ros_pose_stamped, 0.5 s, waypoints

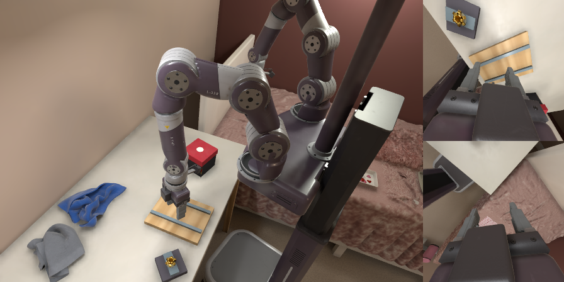R 340 -245 1036, 0 0 -100, 92 -38 -1, 70. L 255 333 906, 1 -1 -100, 95 -31 1, 58. Base. Camera -129 751 1676, 42 -65 -63, -80 -60 9
right_pose: {position: {x: 0.3395, y: -0.2450, z: 1.0360}, orientation: {x: -0.832, y: -0.555, z: 0.001, w: 0.003}}
right_gripper: {position: 0.0700}
left_pose: {position: {x: 0.2545, y: 0.3329, z: 0.9064}, orientation: {x: 0.809, y: 0.587, z: 0.000, w: 0.005}}
left_gripper: {position: 0.0577}
base: {forward: 0.0000, left: 0.0000, turn_left: 0.000}

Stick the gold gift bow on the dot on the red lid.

right_pose: {position: {x: 0.3395, y: -0.2451, z: 1.0358}, orientation: {x: -0.832, y: -0.555, z: 0.001, w: 0.003}}
left_pose: {position: {x: 0.2000, y: 0.4071, z: 0.9035}, orientation: {x: 0.425, y: 0.905, z: -0.001, w: 0.002}}
base: {forward: -0.0002, left: 0.0000, turn_left: 0.000}
